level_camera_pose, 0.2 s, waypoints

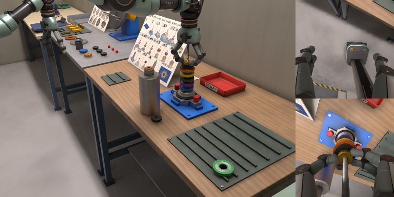R 142 379 963, 0 100 0, 86 0 -52, 22, tips 0 -21 129, 12 18 130, -12 18 130. L -446 370 1195, 0 100 0, 76 0 -65, 126, tips 0 75 145, 12 -74 147, -12 -74 147. Base. Camera 550, -1 48 88, 100 3 0
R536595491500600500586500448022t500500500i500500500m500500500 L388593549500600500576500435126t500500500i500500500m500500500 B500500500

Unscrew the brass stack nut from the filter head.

R536595491500600500600500495007t500512493i500489495m500490495 L389593549
